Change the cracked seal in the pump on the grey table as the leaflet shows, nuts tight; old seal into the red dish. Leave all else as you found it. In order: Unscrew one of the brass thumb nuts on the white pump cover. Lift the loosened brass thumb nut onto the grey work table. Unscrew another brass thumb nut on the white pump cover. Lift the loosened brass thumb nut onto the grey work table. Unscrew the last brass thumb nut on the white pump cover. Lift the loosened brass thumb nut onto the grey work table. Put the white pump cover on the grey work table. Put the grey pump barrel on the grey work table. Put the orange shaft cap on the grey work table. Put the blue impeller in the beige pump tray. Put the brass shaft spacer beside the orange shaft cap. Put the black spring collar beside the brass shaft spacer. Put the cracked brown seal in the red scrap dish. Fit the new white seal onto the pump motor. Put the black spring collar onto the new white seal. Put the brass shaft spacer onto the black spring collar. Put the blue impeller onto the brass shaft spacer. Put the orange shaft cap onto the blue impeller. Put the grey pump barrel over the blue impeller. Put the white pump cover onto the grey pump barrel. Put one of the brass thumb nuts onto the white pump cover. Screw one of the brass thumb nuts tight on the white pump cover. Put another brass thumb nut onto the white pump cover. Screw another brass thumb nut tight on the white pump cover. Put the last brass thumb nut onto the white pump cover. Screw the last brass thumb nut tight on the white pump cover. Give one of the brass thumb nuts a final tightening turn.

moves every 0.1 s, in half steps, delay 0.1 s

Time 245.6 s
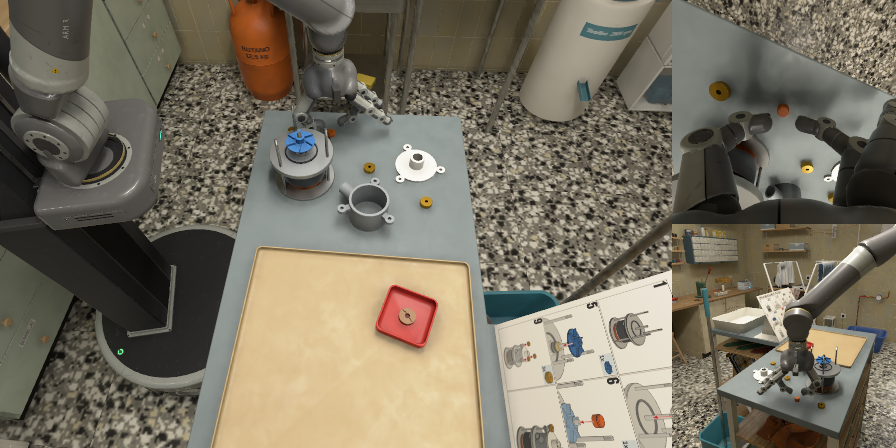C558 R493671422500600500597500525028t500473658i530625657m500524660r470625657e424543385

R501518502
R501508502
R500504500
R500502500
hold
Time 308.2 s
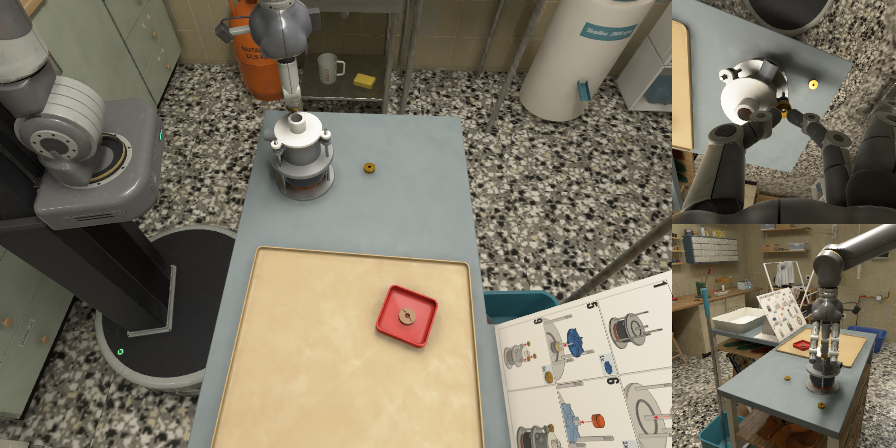C558 R475630404500600500472500596006t500485676i530621660m500514678r470624657e382530386

R500508500498540501500
R499506498498584501500
R499504498500594500500t500499500
R499504498500594500500
R499504498500596500500
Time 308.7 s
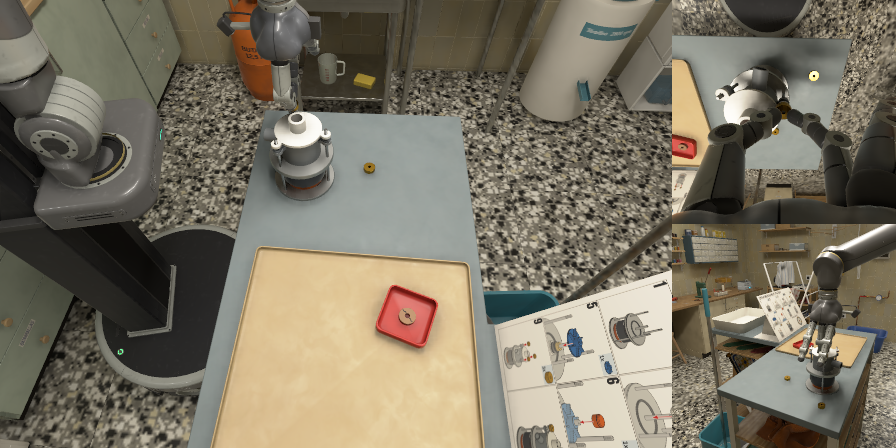C558 R475631404500600500528500596007t500484676i530621660m500514678r470624657e383530386

R500504500500594500500
R499504498500594500500
R499504498500594500500
R499504498500594500500
R499504498500594500500
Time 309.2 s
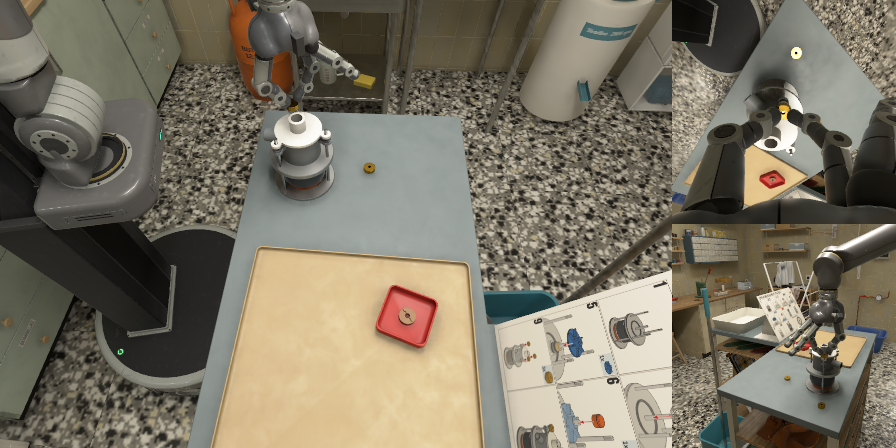C558 R475631404500600500589500545007t500484676i530621660m500514678r470624657e383530386

R498504499501594502500
R498504499501594502500
R498504501500594500500
R498504501500594500500m500498500
R498504499500594500500
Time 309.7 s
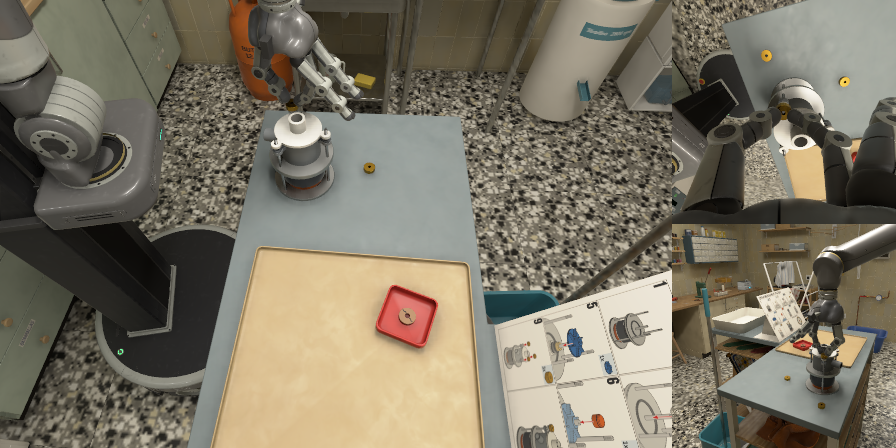C558 R475631404500600500591500458007t500484676i530621660m500515678r470624657e383530386

R498506499500594500500m500498500
R498504501501594502500
R498504501501594502500
R498506501500594500500m500498500
R496506501500594500500
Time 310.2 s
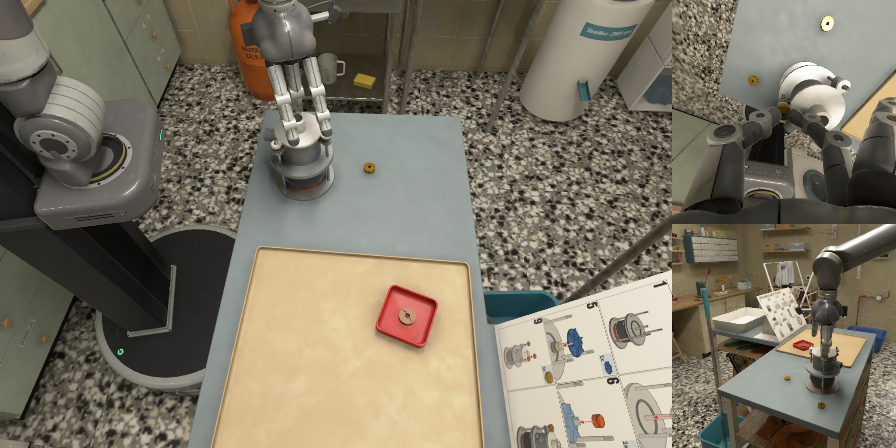C558 R475631404501600500515499401007t500484676i530621660m500514678r470624657e383530386

R496506501501594502500
R499506502502594501500m500498500
R499506502502592499500
R497506503500592500500
R499506504501594502500
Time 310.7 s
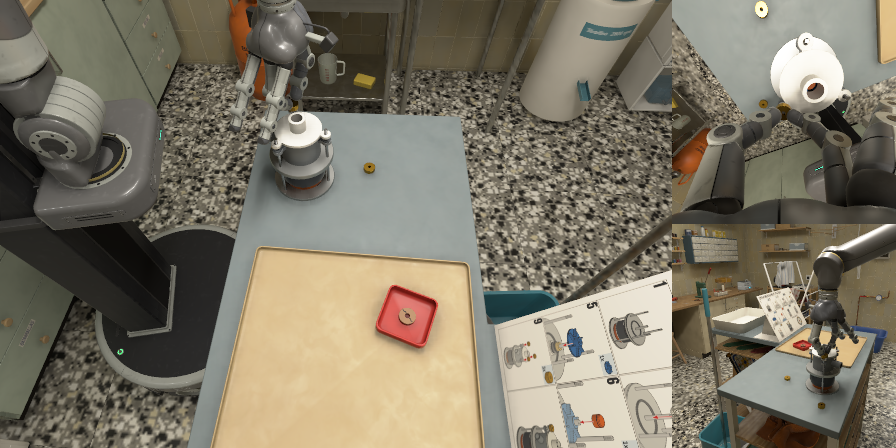C558 R475631404501600500432500426007t500484676i530621660m500514678r470624657e383530386

R499506504501594502500
R499506502500584500500m500497500
R501506502502550499500
R501506502502516499500
R501506504500504500500
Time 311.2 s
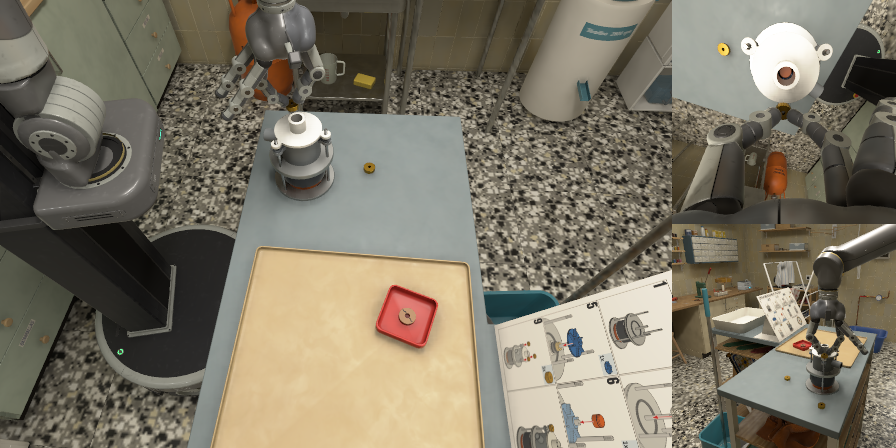C558 R474631404500600500403500475007t500484676i530621660m500514678r470624657e383530386

hold
hold
R502506501
R502502501500492500500
R502492501500468500500m500497499
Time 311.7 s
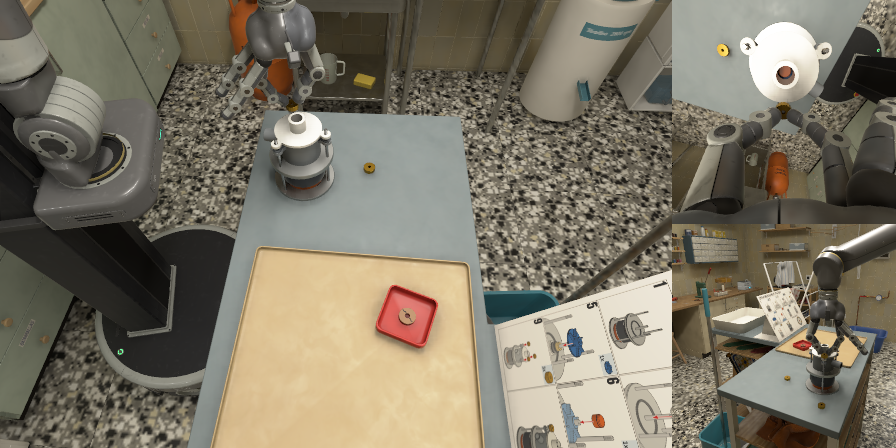C558 R474631404499600500404499473007t500484676i530621660m500514679r470624657e383530386

R501484502502442499500
R500486500501422498500
R499494498500410500500m500501500
R500500500500406500500
R502500499500406500500
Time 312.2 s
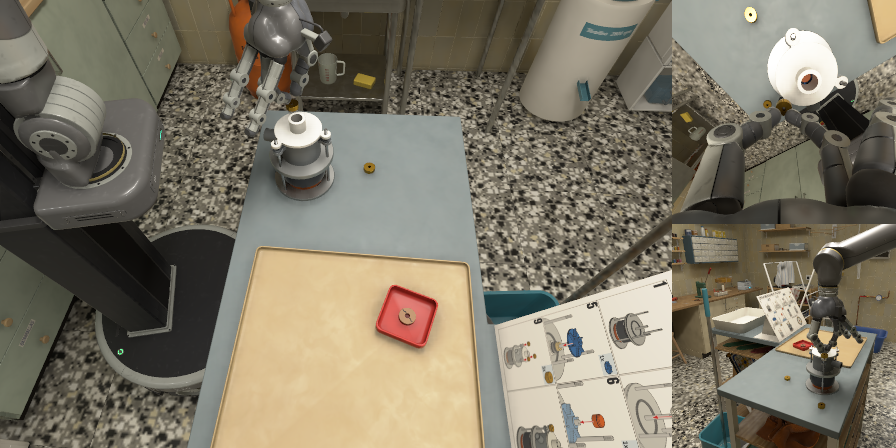C558 R475628404500600500440500420005t500484676i530621660m500512678r470624657e382530386

R500500500500408500500
R500500500500408500500m500501500
R500500500500406500500
R500500500500406500500
R500500500500408500500
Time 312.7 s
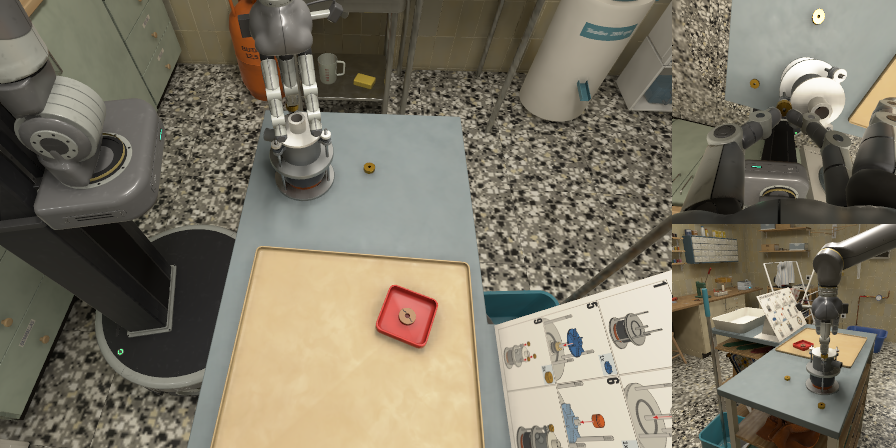C558 R475628404500600500527500404006t500484676i530621660m500514678r470624657e382530386

R500500500500408500500
R500500500500408500500
R498500499500406500500
R499500498500406500500
R500500500500408500500
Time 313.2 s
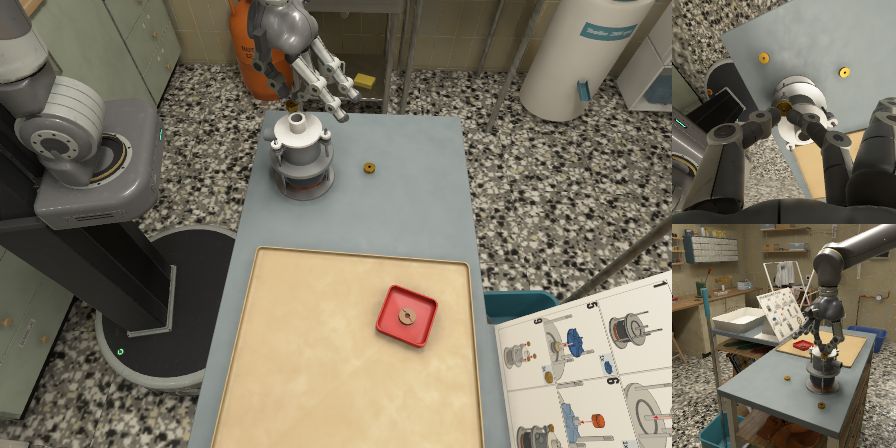C558 R475628404500600500596500471007t500484676i530621660m500514678r470624657e382530386

R500500500500408500500
R500500500500408500500
R500500500500406500500
R500500500500406500500
R500500500498408501500
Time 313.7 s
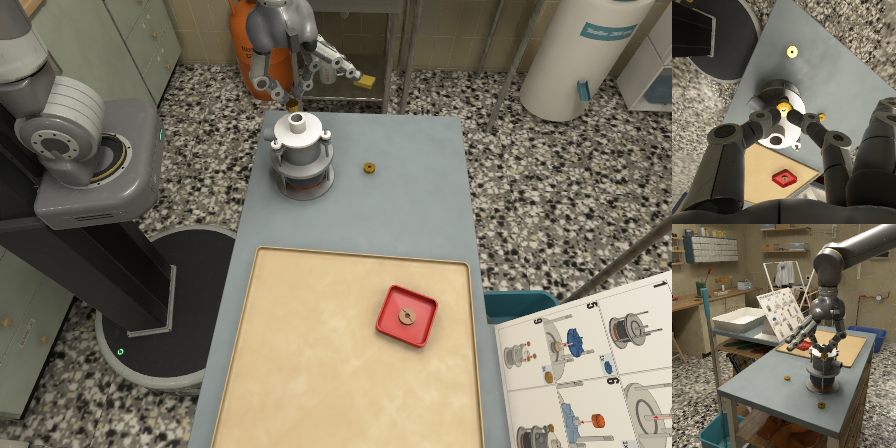C558 R475628404500600500581500558007t500484676i530621660m500514678r470624657e382530386

R500500500498408501500
R500500500500406500500
R500500500500406500500
R500504500500408500500
R500506500500408500500
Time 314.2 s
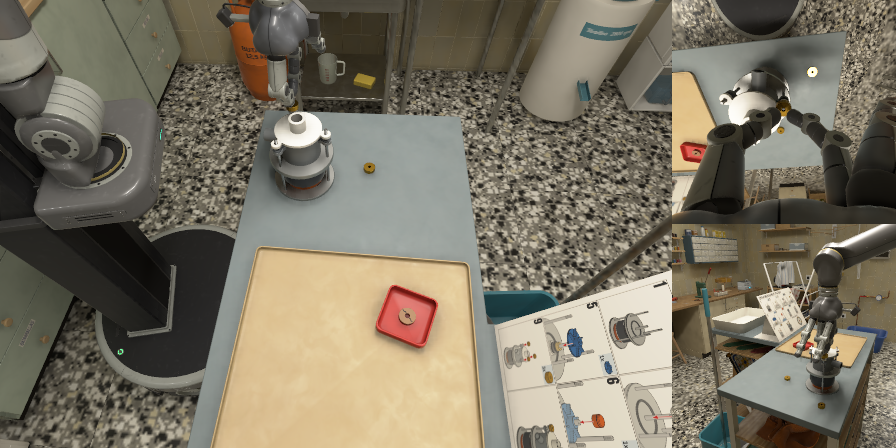C558 R475629404500600500504500600007t500484676i530621660m500514678r470624657e382530386

R500510500500406500500
R499512498500408500500
R502510499500470500500
R500508500500548500500
R499508498498588501500
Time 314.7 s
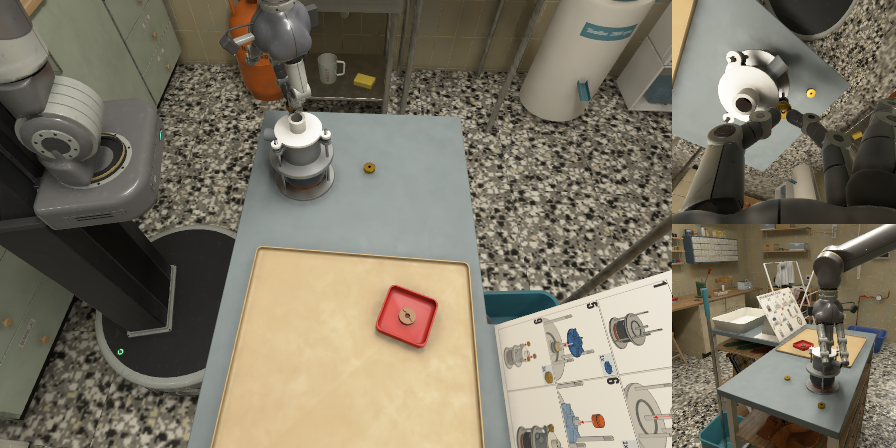C558 R475630404500600500458500591006t500484676i530621660m500513677r470624657e383530386

R501508498498598501500
R502508499500598500500m500502502
R501506498500598500500
R501506498500596500500
R499508498500596500500
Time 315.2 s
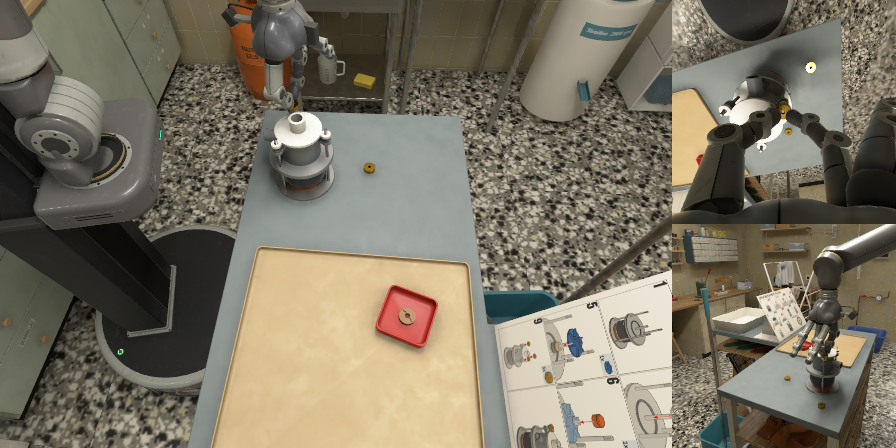C558 R475630404500600500554500584005t500484676i530621660m500512677r470624657e383530386

R499508498500598500500m500503502
R499508498501598502500m500504503
R499508498501596502500
R498508499499596502500
R498508499499598502500m500505503
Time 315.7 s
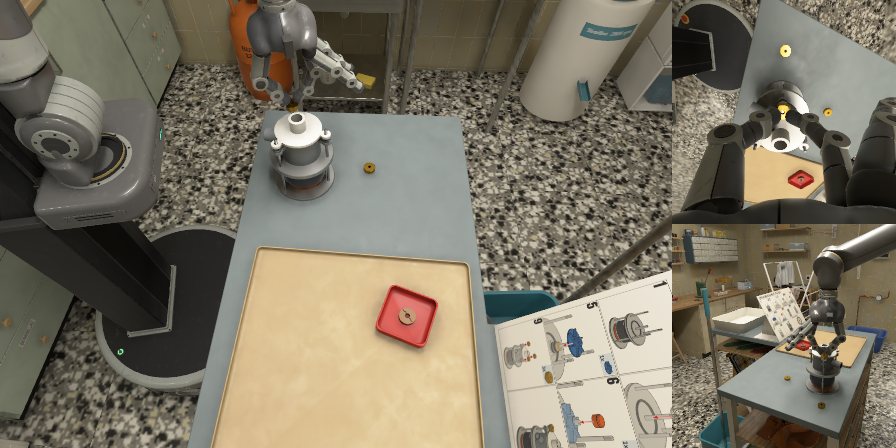C558 R475630404501600500600499508005t500484676i530621660m500512678r470624657e383530386

R498508499501598502500
R498508499500596500500m500505503
R498508499500596500500
R498510499501598502500
R498510499501598502500m500505502
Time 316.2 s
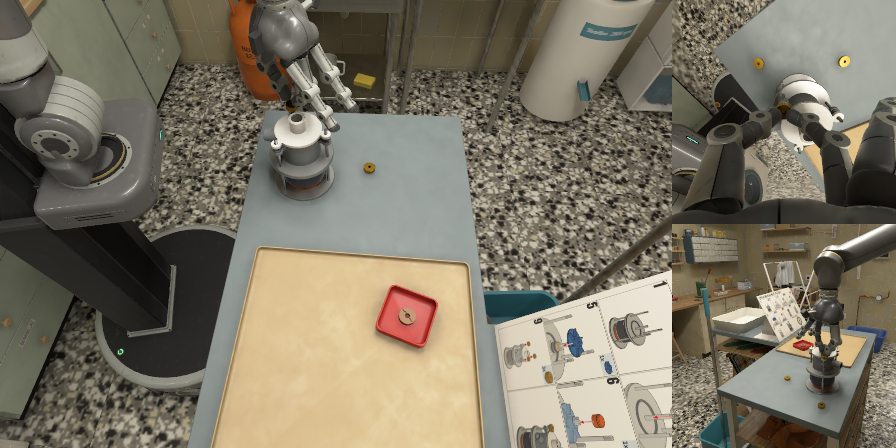C558 R475630404501600500566499425006t500484676i530621660m500513678r470624657e382530386

R498510501501596502500
R498510501501596502500m500506502
R498510501501596502500
R498510501501598502500
R498508501502598501500
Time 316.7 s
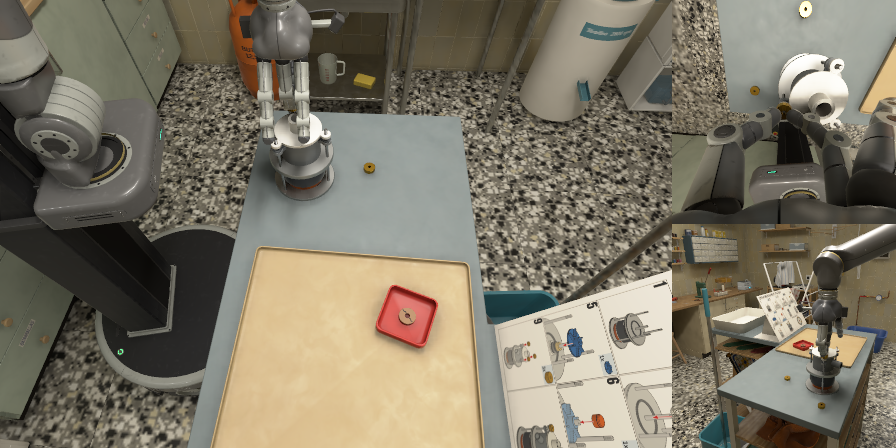C558 R475630404500600499481499402007t500484676i530621660m500514678r470624657e383530386

R498508501502596499500
R498508501500596500500
R498508501501598502500m500505503
R498508501501598502500
R498508501500584500500
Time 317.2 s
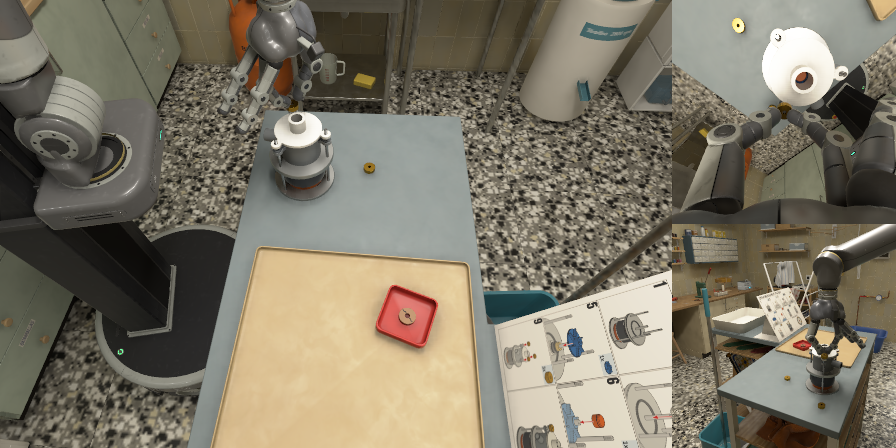C558 R475630404500600500410500456007t500484676i530621660m500514678r470624657e383530386

R499510502500548500500
hold
hold
R499490502t500498500m500507503
R499472502502496499500t500490500m500517502
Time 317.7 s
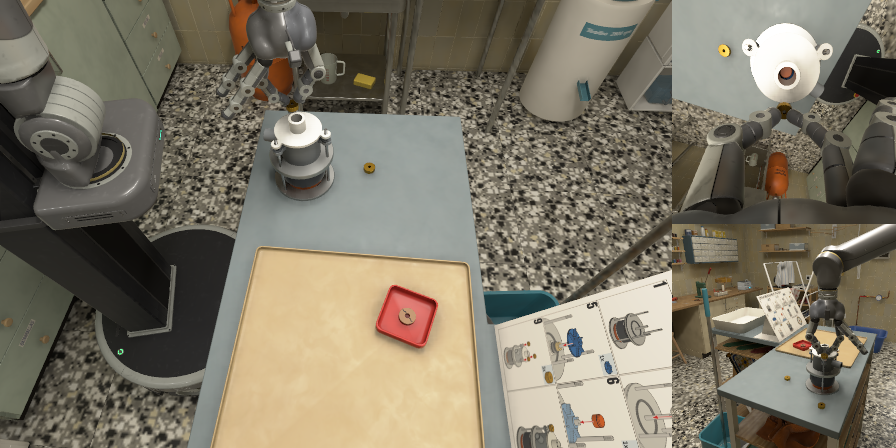C558 R475630404500600499403499476007t500484676i530621660m500514679r470624657e383530386

R499454504502470499500t500486500m500516499
R498448507500442500500m500509498
R498458515500422500500t500492500m500502498
R496472522500408500500
R495484526500400500500
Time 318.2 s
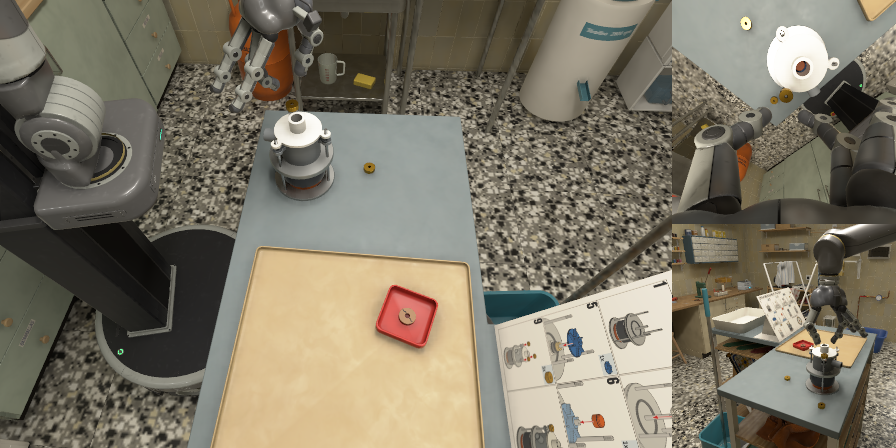C558 R474619407500600500426500432036t500470676i530621660m500529678r470624657e380529386

R493494529500398500500
R494500531500398500500
R493502529500398500500
R493504527500398500500
R493504527501398502500
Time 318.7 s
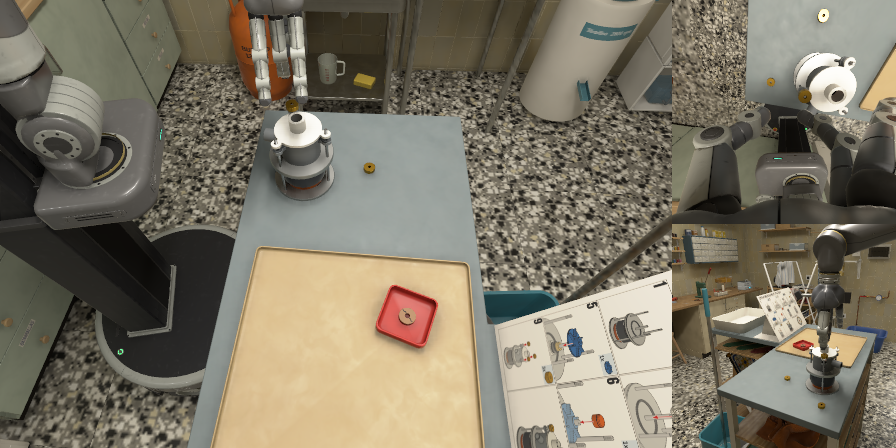C558 R472618415501600500527500404036t500469676i530621660m500529678r470624657e379529387

R494508524501398502500
R496514522500398500500
R497522518500398500500
R497528513500398500500
R498532509500398500500
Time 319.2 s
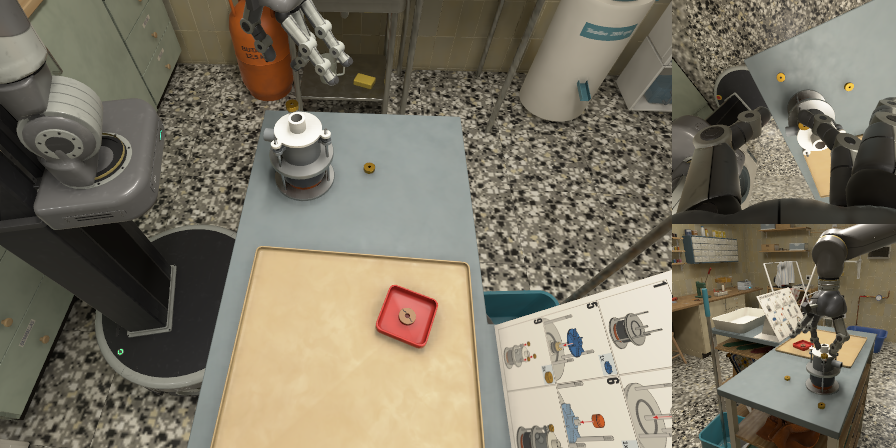C558 R471623421500600500596500471036t500469676i530621660m500529678r470624657e381529387

R498536507500400500500
R498546507502416499500
R500558506502436499500
R499578504500464500500
R497594505
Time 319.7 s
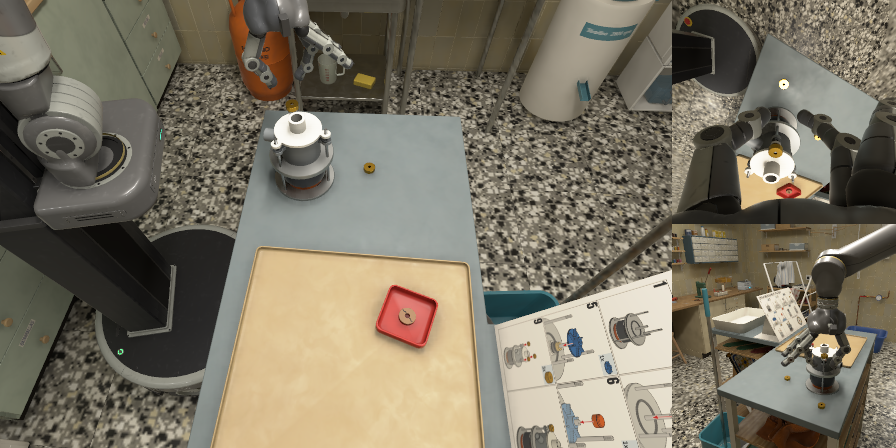C558 R470638423500600500592500539036t500469676i530621660m500529678r470624657e386530389

R499596504
R499588502
R499572502
R500556500
R500536500
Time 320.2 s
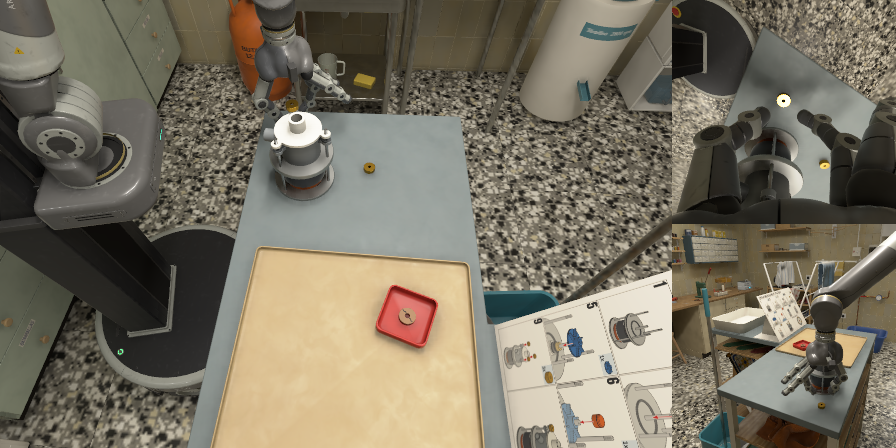C558 R470660424500600500592501539036t500469676i530621660m500529678r470624657e398532393

R500520500
R498508501
R498504501
hold
hold
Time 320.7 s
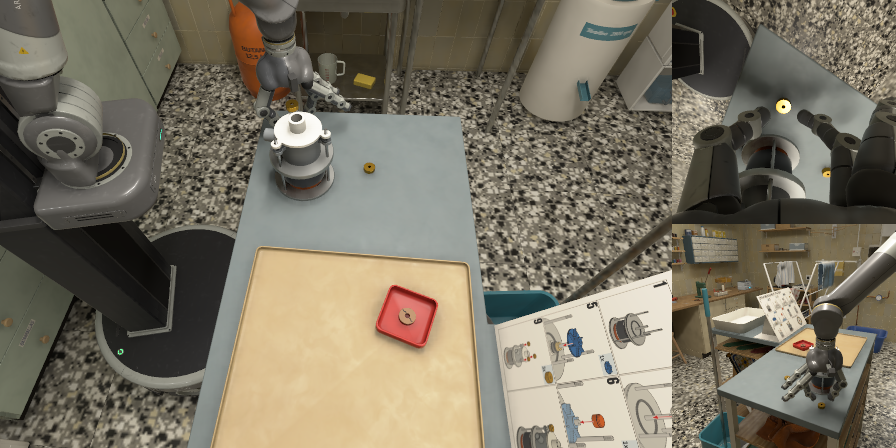C558 R470663424500600500592500539036t500469676i530621660m500529678r470624657e399533393

hold
R499512498
R500524500
R502530499
R500528500
R500518500
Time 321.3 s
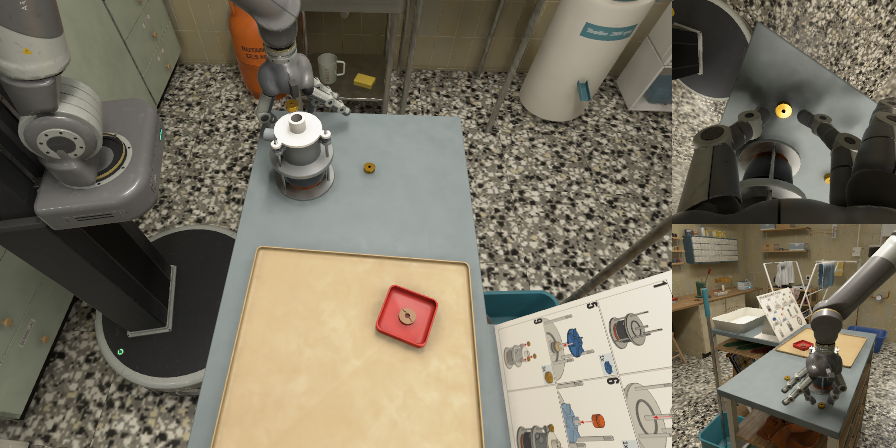C558 R470669424500600500592500539036t500469676i530621660m500529678r470624657e403534394

R500510500
hold
R498502501
hold
hold
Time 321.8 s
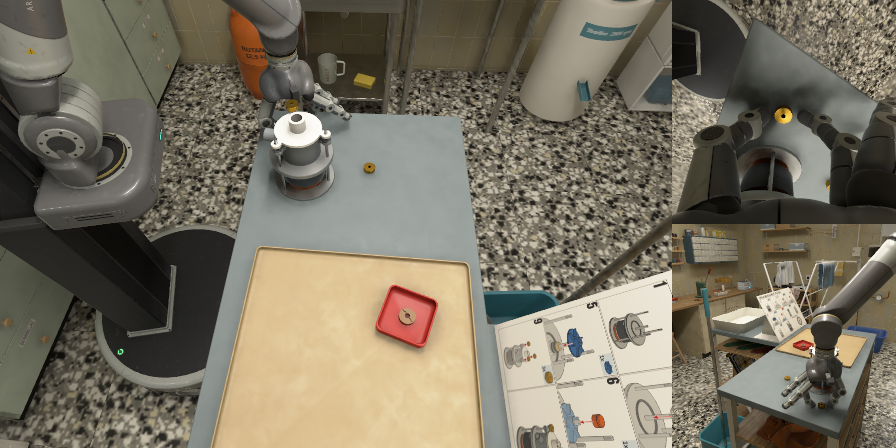C558 R470671424500600500592500539036t500469676i530621660m500529678r470624657e404534395

hold
Rt500505500i500503497m500495500
hold
Rt500505500m500495500
Rt500505500m500495500
Rt500505500m500495500
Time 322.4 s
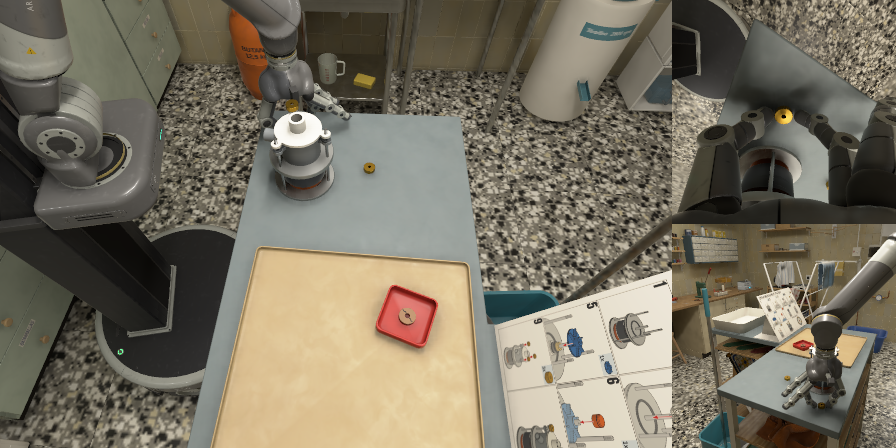C558 R470671424500600500592500539026t500474676i530620661m500523678r470624657e404534395

Rt500505500m500495500
Rt500501500m500499500
Rt500504498i500503497m500493497r500498502
Rt500508497i500499501m500487495r500493506
Rt500511496i500495504m500483494
